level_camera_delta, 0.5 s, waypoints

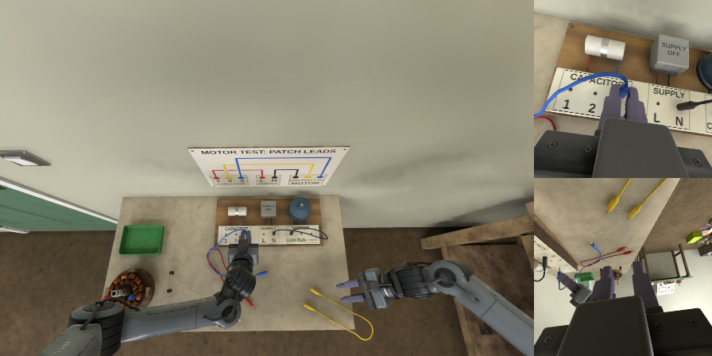R 231 819 -50, -70 70 -16, 22 0 -97, 26. L -76 895 129, -1 70 71, 100 0 1, 11. Base. Head 0 69. Camera 1806, 0 93 36, 100 0 0

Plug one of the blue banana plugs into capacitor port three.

R500500500 L498503499500500500490 B500500500 E505500
